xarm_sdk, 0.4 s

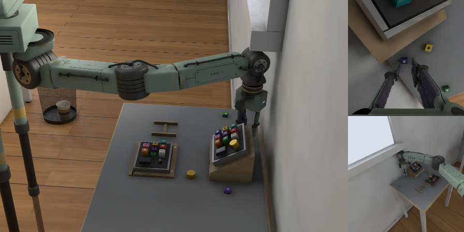R 895 -111 843, 1 1 -100, -79 61 0, 28. Base. Camera 603 -1417 1694, 4 85 -52, 100 -3 2
arm.set_servo_cartesian([895.4, -111.4, 843.3, -180.0, 0.6, -127.6])
arm.set_gripper_position(198)
base.move(0.0, 0.0, 0.0)

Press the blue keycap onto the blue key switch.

arm.set_servo_cartesian([900.1, -112.8, 841.9, -179.2, 1.0, -127.8])
base.move(-0.1, 0.0, 0.0)
